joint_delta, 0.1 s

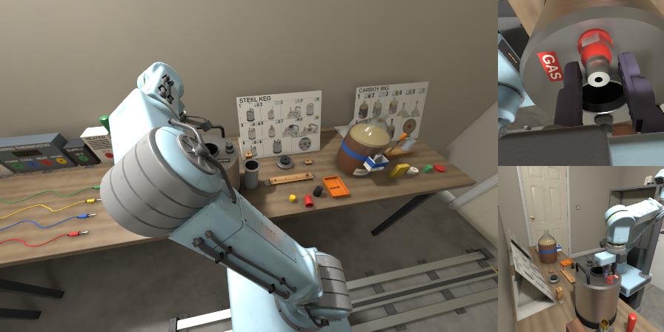R joints 105 -37 112 84 4 98 -110, 479 294 264, 0 -1 -100, 100 -6 0, 29. Torso joints 395. Camera 18 169 633, 67 -13 -73, -19 -98 0

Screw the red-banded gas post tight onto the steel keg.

R537544586505457457287500
